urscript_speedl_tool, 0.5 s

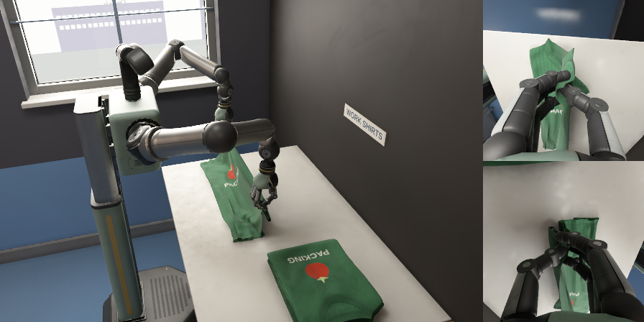R 61 923 1285, -9 100 -3, -96 -9 -27, 1, tips 0 -3 141, 23 -2 141, 0 15 147, -23 3 143. L -113 904 1867, -8 100 -2, 96 9 26, 0, tips 0 2 142, 23 1 142, 0 -15 148, -23 -2 144. Base. Camera 1874, -1 49 87, 100 2 0

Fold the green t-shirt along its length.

speedl(in_tool([-0.001, -0.061, 0.049, -0.08, 0.00, 0.00]), a=5) # right
rq_move(255) # right
set_thumb([0.000, 0.000, 0.000]) # right
set_index([0.000, 0.000, 0.000]) # right
set_middle([0.000, 0.000, 0.000]) # right
set_ring([0.000, 0.000, 0.000]) # right
speedl(in_tool([0.000, 0.069, 0.056, 0.09, 0.00, 0.00]), a=5) # left
rq_move(255) # left
set_thumb([0.000, 0.000, 0.000]) # left
set_index([0.000, 0.000, 0.000]) # left
set_middle([0.000, 0.000, 0.000]) # left
set_ring([0.000, 0.000, 0.000]) # left
set_base([0.000, 0.000, 0.000])
